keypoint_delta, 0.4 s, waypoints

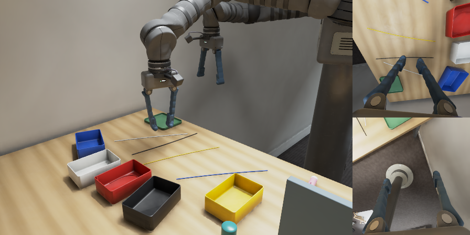R 130 290 1084, 0 100 0, -47 0 88, 124. L -50 345 766, 0 100 0, -92 0 -39, 32. Camera 1233, -1 39 92, 100 2 0

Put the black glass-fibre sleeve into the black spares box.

R500500500500500500500500500 L512522530506500493497499510
